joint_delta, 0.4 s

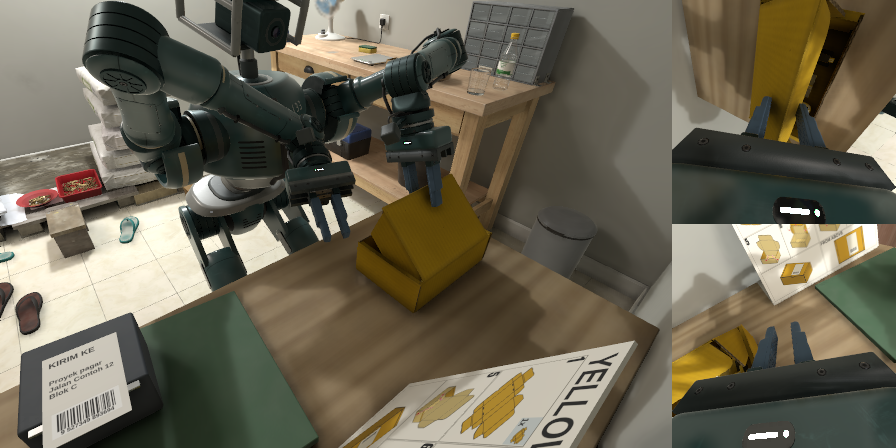R joints 137 13 -119 127 -114 92 133, 456 -97 945, 85 -32 -41, -37 -93 -5, 20. L joints 125 29 -102 101 -81 82 -18, 487 88 955, 39 1 -92, -92 -3 -39, 36. Torso joints 203. Base. Camera 797 -393 1286, -61 53 -59, 64 77 3

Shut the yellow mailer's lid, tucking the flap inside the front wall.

R500499500499500500500500 L506511485558442473557499 B500500500
